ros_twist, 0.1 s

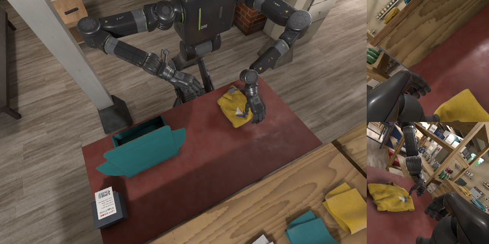R 333 -246 232, 20 24 -95, 61 73 31, 47, tips 16 16 124, 21 78 125, 4 78 126, -13 78 122, -28 80 109. L 518 8 64, 11 0 -99, -99 5 -11, 47, tips 15 -16 124, 21 -78 125, 4 -78 125, -13 -79 122, -28 -81 109. Base. Camera 826 -492 932, -45 17 -88, 44 90 -5

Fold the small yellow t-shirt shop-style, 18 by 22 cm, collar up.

right_twist: {linear: {x: 0.000, y: 0.000, z: 0.000}, angular: {x: 0.00, y: 0.00, z: 0.00}}
right_gripper: {position: 0.047}
right_thumb: {thumb_x: 0.000, thumb_y: 0.000, thumb_z: 0.000}
right_index: {index_x: 0.000, index_y: 0.000, index_z: 0.000}
right_middle: {middle_x: 0.000, middle_y: 0.000, middle_z: 0.000}
right_ring: {ring_x: 0.000, ring_y: 0.000, ring_z: 0.000}
right_little: {little_x: 0.000, little_y: 0.000, little_z: 0.000}
left_twist: {linear: {x: -0.037, y: 0.055, z: 0.044}, angular: {x: 0.05, y: 0.02, z: -0.39}}
left_gripper: {position: 0.047}
left_thumb: {thumb_x: 0.000, thumb_y: 0.000, thumb_z: 0.000}
left_index: {index_x: 0.000, index_y: 0.000, index_z: 0.000}
left_middle: {middle_x: 0.000, middle_y: 0.000, middle_z: 0.000}
left_ring: {ring_x: 0.000, ring_y: 0.000, ring_z: 0.000}
left_little: {little_x: 0.000, little_y: 0.000, little_z: 0.000}
cmd_vel: {linear: {x: 0.000, y: 0.000}, angular: {z: 0.00}}
